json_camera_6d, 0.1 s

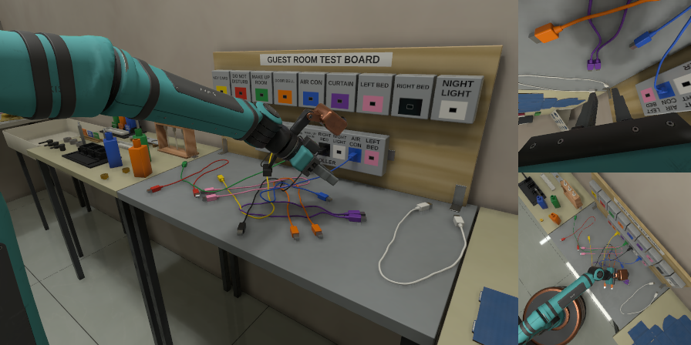R 176 11 792, 79 53 32, -11 -39 91, 27. Camera 446, -5 -92 -39
{"arm": {"position": [0.176, 0.011, 0.792], "rotation": [-0.609, 0.753, 0.247, -0.111, -0.390, 0.914], "gripper": 0.027}}

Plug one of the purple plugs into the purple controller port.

{"arm": {"position": [0.207, 0.046, 0.803], "rotation": [-0.625, 0.699, 0.348, 0.067, -0.396, 0.916], "gripper": 0.027}}
